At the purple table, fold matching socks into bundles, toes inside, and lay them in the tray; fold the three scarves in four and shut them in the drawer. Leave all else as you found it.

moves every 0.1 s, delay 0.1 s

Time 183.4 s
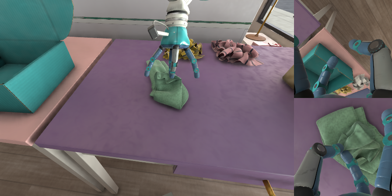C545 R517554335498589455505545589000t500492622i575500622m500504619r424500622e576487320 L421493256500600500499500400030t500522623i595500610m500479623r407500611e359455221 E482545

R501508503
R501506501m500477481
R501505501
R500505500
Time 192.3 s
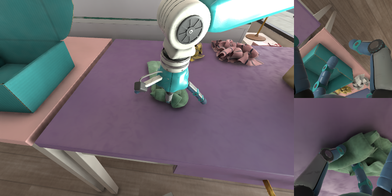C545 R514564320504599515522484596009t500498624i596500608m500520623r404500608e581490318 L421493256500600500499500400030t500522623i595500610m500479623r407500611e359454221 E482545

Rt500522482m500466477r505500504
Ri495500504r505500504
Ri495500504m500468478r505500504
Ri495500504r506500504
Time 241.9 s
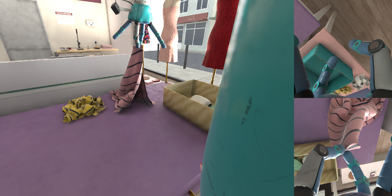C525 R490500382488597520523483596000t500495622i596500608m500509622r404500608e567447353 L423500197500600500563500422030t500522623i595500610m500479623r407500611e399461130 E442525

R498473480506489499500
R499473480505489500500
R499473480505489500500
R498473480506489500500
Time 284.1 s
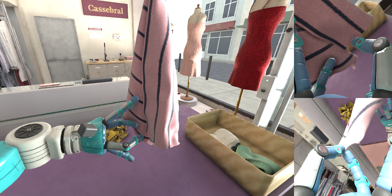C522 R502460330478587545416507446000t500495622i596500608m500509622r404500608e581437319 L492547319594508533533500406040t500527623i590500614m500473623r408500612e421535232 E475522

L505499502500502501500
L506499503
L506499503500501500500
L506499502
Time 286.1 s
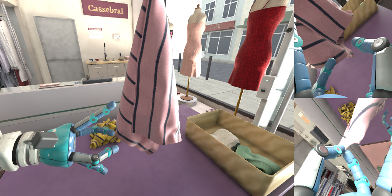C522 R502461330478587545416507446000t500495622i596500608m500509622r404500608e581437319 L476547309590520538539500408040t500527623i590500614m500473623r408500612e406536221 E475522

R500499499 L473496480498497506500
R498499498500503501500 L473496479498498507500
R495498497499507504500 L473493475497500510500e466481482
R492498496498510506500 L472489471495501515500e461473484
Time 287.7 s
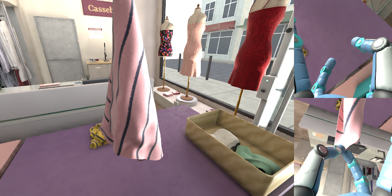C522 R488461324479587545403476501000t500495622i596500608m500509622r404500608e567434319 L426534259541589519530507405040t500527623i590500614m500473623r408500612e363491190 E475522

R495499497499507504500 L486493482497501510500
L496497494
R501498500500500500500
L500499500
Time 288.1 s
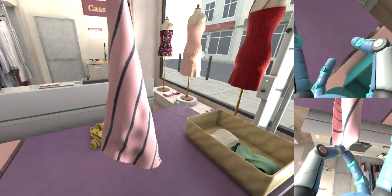C522 R486461324479587545405471510000t500495622i596500608m500509622r404500608e564434319 L420532253530594515528506404040t500527623i590500614m500473623r408500612e361483186 E475522

hold
R494499496499502502500
R484500492497506504500
R476501490496509506500
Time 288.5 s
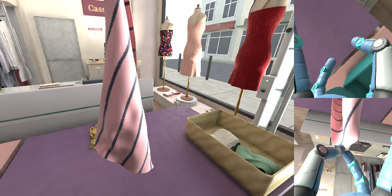C522 R484461323478587544406470512000t500495622i596500608m500509622r404500608e563434319 L420532253530594515528506404040t500527623i590500614m500473623r408500612e361483186 E475522

R473501490495510507500
R474500489495510507500
R475500489495510507500
R475501489496510507500
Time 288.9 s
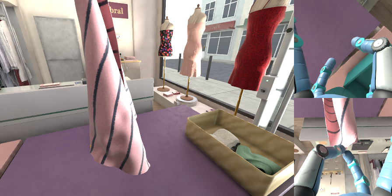C522 R472462318476588541412462529000t500495622i596500608m500509622r404500608e553434318 L420532253530594515528506404040t500527623i590500614m500473623r408500612e361483186 E475522

R475501490496509507500
R475500490495509507500
R475500490495510507500
R474501489495510507500
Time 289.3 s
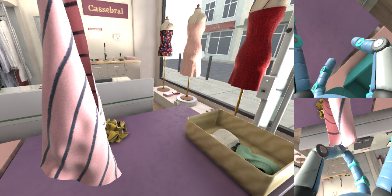C522 R461462314472588538422456544000t500495622i596500608m500509622r404500608e543434316 L420532253531594515528506404040t500527623i590500614m500473623r408500612e361483186 E475522

R474501489496510507500
R475500489496509507500
R475500489495509507500e481499490
R475500489495510507500
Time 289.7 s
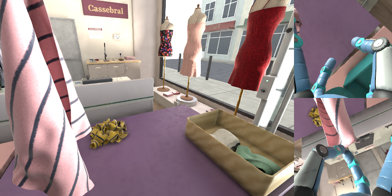C522 R449463310469588536434452559000t500495622i596500608m500509622r404500608e533435312 L420532253531594515528506404040t500527623i590500614m500473623r408500612e361483186 E475522

R475500489496510507500
R475501490496509507500
R476502490496509507500
R482504492497507505500
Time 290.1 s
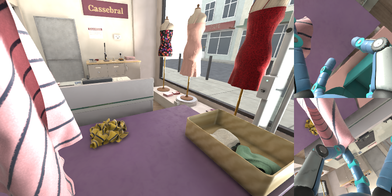C522 R437464305465587535449451571000t500495621i596500608m500509622r404500608e524435307 L420532253531594515528506404040t500527623i590500614m500473623r408500612e361483186 E475522

R491508495
R496511498
R498512498
R498512498
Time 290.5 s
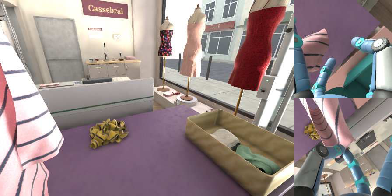C522 R433468304464587535454451574000t500495621i596500608m500509622r404500608e520438305 L420532253531594515528506404040t500527623i590500614m500473623r408500612e361483186 E475522

R498511497
R500512499
R505513501
R509515502500500499500
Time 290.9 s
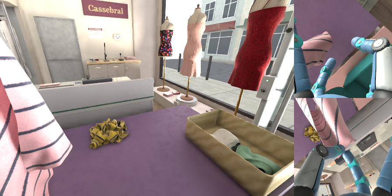C522 R433474303464586535454451574000t500495621i596500608m500509622r404500608e519441307 L420532253531594515528506404040t500527623i590500614m500473623r408500612e361483186 E475522

R512515504500501498500
R514515504500501498500e510505509
R514516504500500498500e511505509
R514516504500500498500
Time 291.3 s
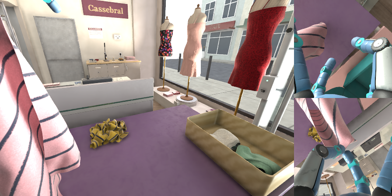C522 R438482305467587535453452574000t500495621i596500608m500509622r404500608e523444310 L420532253531594515528506404040t500527623i590500614m500473623r408500612e362483186 E475522

R514515504500501498500
R515516505499501498500
R516517505499500497500
R517517506498500497500
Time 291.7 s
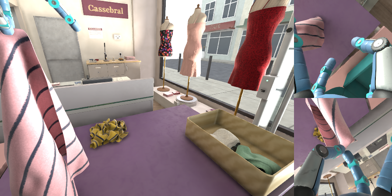C522 R444490308469589535452454575000t500495621i596500608m500509622r404500608e527447314 L420532253531594515528506404040t500527623i590500614m500473623r408500612e361483186 E475522

R518518507498500497500
R519518507498500497500
R519518507498500497500
R518518507498500497500
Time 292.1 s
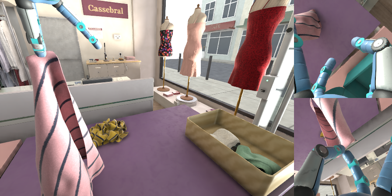C522 R452498311474591532450459576000t500495621i596500608m500509622r404500608e533452319 L420532253531594515528506404040t500527623i590500614m500473623r408500612e361483186 E475522

R518518507497500497500
R518518507497501497500
R519518507498501497500
R519518507498500497500e516507506
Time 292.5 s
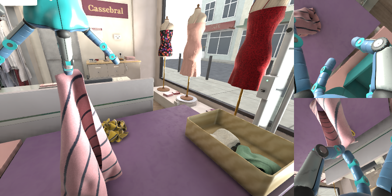C522 R460507314478593529449464578000t500495621i596500608m500509622r404500608e540457322 L420532253531594515528506404040t500527623i590500614m500473623r408500612e361483186 E475522

R518518507498500497500
R518519507498500497500
R518518506498500497500
R518518507497500497500
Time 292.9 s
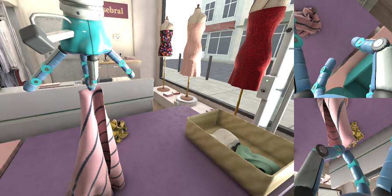C522 R468516318482595526447469579000t500495621i596500608m500509622r404500608e546461325 L420532253531594515528506404040t500527623i590500614m500473623r408500612e361483186 E475522

R518518507497500497500
R519518507498500497500
R518518506498501498500
R518518507498501498500
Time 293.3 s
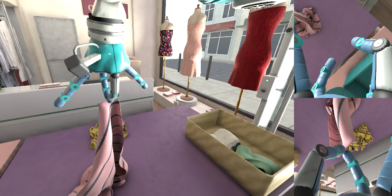C522 R477525321486597522446474580000t500495622i596500608m500509622r404500608e553465326 L420532253531594515528506404040t500527623i590500614m500473623r408500612e361483186 E475522

R519518507498500497500
R519518507498500497500
R518518507498500498500
R518518508497500498500
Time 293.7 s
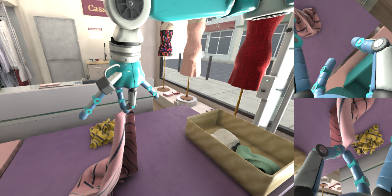C522 R485534324490598519446479581000t500495622i596500608m500509622r404500608e560470327 L420532253531594515528506404040t500527623i590500614m500473623r408500612e361483186 E475522

R518518508
R519518508498500499500e517504500
R519518507497500499500e514506499
R518517508498500499500
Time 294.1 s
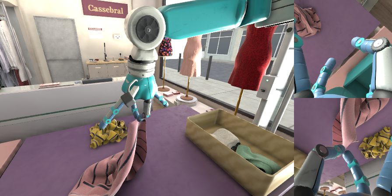C522 R493542328492599515445483582000t500495622i596500608m500509622r404500608e567473327 L420531253531594515528506404040t500527623i590500614m500473623r408500612e361483186 E475522

R518517508498500499500
R519518507498500499500
R519517508498500499500
R519518508498500499500
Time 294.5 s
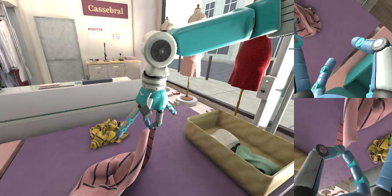C522 R501551332494599512445487582000t500495622i596500608m500509622r404500608e573478326 L420532253531594515528506404040t500527623i590500614m500473623r408500612e362484186 E475522

R518518508497500499500
R519518508497500499500
R519518508498500499500
R518517507498500499500
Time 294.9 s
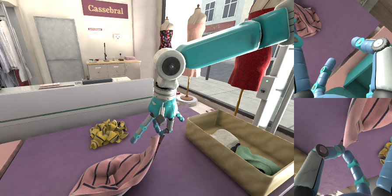C522 R510560335496600508444491583000t500495622i596500608m500509622r404500608e579482325 L420532253531594515528506404040t500527623i590500614m500473623r408500612e362484186 E475522

R518518507498501499500
R518517508498500499500
R519518508498500499500
R519518508498500499500
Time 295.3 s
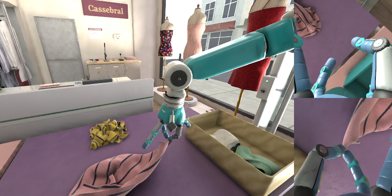C522 R518568339497600505444495583000t500495622i596500608m500508622r404500608e583485324 L420532253531594515528506404040t500527623i590500614m500473623r408500612e362484186 E475522

R519518508498500499500e506505498
R518517508498500499500
R518517508498500499500
R515513506498500499500
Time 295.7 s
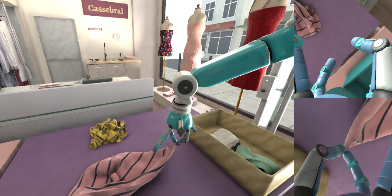C522 R526576343499600501444499583000t500495622i596500608m500508622r404500608e586487323 L420532253531594515528506404040t500527623i590500614m500473623r408500612e361483186 E475522

R507506502
hold
hold
hold
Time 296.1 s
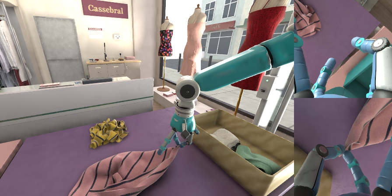C522 R529579344500600500444500583000t500495622i596500608m500508622r404500608e587489322 L420532253531594515528506404040t500527623i590500614m500473623r408500612e361483186 E475522

E507506
E528525
E555550
E573566
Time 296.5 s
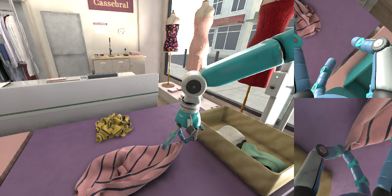C526 R536578342500600500450500586000t500495622i596500608m500508622r404500608e593488316 L422530258531594513522506403040t500527623i590500614m500473623r408500612e359482195 E479525

E569562
E546541
hold
hold
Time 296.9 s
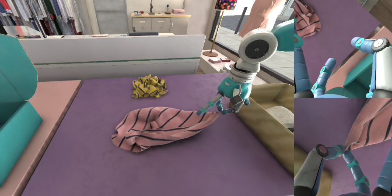C539 R565573331500600500474500597000t500495622i596500608m500508622r404500608e613483291 L433525280534594504496506400040t500527623i590500614m500473623r408500612e355477235 E494539

hold
hold
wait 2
L513508509501507503500t500499500i506500495
L525517519501514507500t500496499m500506498r496500497
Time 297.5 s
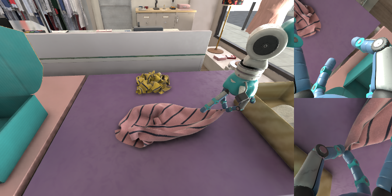C540 R566573330500600500476500597000t500495622i596500608m500508622r404500608e614482289 L433525281534594504494506400040t500527623i590500614m500473623r408500612e355477238 E495540

L531520524502515508500t500497500m500503500r496500496
L530519523502515508500t500496499m500507498r497500497
L530519521502515508500t500500501m500499501r498500498
L530519521502515508500
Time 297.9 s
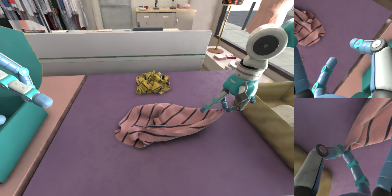C540 R566573330500600500476500597000t500495622i596500608m500508622r404500608e614482289 L445534290524597499471506404033t500523623i596500609m500477622r405500610e368488257 E495540

L530519522502515507500
L529519522502515507500
L529520521503515508500
R500498499 L529519521503516508500
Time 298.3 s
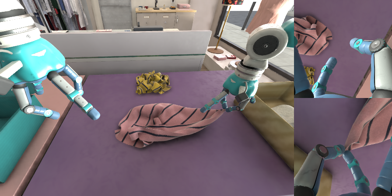C540 R566573330500600500476500597000t500495622i596500608m500508622r404500608e614482289 L458543300512599498449504414035t500524623i596500609m500476623r404500608e385493273 E495540

L528519520502516507500
L526519519502515506500
L520517515502516503500
L513515512501517501500
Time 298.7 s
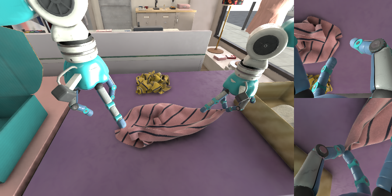C540 R566573330500600500476500597000t500495622i596500608m500508622r404500608e614482289 L470553310500600499430500429035t500524623i596500609m500476623r404500608e403495282 E495540

L510516510500517500500
L511516510500517500500
L511516510500517500500
L511515510500517500500
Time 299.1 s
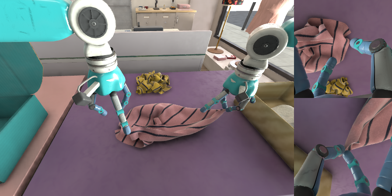C540 R566573330500600500476500597000t500495622i596500608m500508622r404500608e614482289 L476561315499600500413499450035t500524623i596500609m500476623r404500608e411496284 E495540

L511515509500518500500
L511515509500518499500
L511516510500517500500
L510515509501516500500
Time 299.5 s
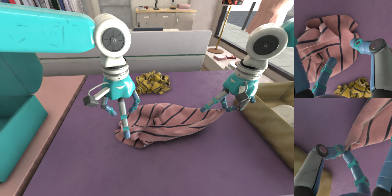C540 R566573330500600500476500597000t500495622i596500608m500508622r404500608e614482289 L480568320500600499403500475035t500524623i596500609m500476623r404500608e419498285 E495540

L506508505501510500500
hold
hold
L502505499t500499500m500501500
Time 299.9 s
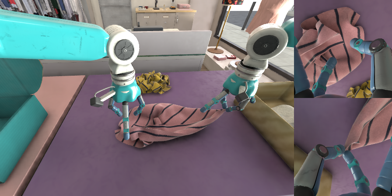C540 R566573330500600500476500597000t500495622i596500608m500508622r404500608e614482289 L483573322500600500400500490035t500524623i596500609m500476623r404500608e424499285 E495540

L504512499t500495498i499500501m500506498r502500502
L505514499t500499500i500500499m500501500r499500500
L505513499
L505513499m500499501
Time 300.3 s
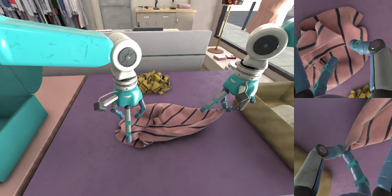C540 R566573330500600500476500597000t500495622i596500608m500508622r404500608e614482289 L484577322500600500400500490029t500521622i595500609m500479622r404500609e427501284 E495540

L504513499i503500497
L502511499i503500497
L501509498
L500507498
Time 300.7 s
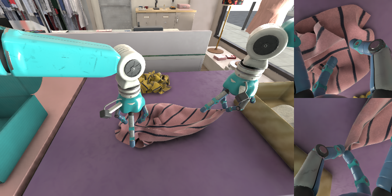C540 R566573330500600500476500597000t500495622i596500608m500508622r404500608e614482289 L486583322500600500400500490032t500523623i593500611m500477623r405500609e431504283 E495540

L500507499
L501507500
L501507499
L500507499
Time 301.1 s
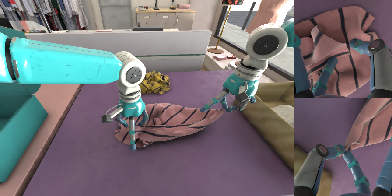C540 R566573330500600500476500597000t500495622i596500608m500508622r404500608e614482289 L486587322500600500400500490032t500523623i593500611m500478623r405500609e433506282 E495540

L500506499
L500503499
hold
hold
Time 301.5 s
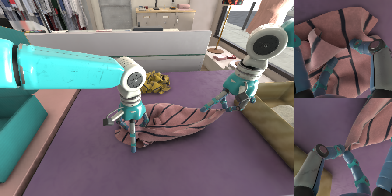C540 R566573330500600500476500597000t500495622i596500608m500508622r404500608e614482289 L486590322500600500400500490032t500523623i593500611m500478623r405500609e434507281 E495540

hold
Lt500492500m500507500
Lt500488499m500508499
Lt500487499m500509499
Lt500485496m500510497
Lt500486495m500510497
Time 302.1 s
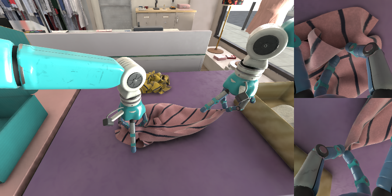C540 R566573330500600500476500597000t500495622i596500608m500508622r404500608e614482289 L486590322500600500400500490015t500512623i593500611m500484623r405500609e434507281 E495540

Lm500510496
Lm500509496
Lm500510496
hold
